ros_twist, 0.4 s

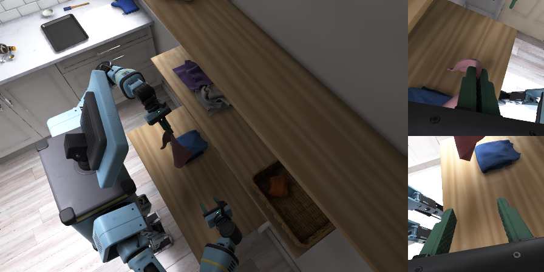R 340 -274 1073, 5 83 -55, 100 -7 -1, 56. L 344 59 1210, 13 -72 -68, -98 -19 0, 3. Base. Camera 158 -553 2236, 26 43 -87, 85 -53 -1

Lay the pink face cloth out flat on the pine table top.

right_twist: {linear: {x: -0.004, y: 0.044, z: -0.076}, angular: {x: 0.14, y: -0.03, z: 0.16}}
right_gripper: {position: 0.060}
left_twist: {linear: {x: -0.008, y: -0.060, z: -0.014}, angular: {x: -0.02, y: -0.02, z: -0.43}}
left_gripper: {position: 0.001}
cmd_vel: {linear: {x: 0.000, y: 0.000}, angular: {z: 0.000}}
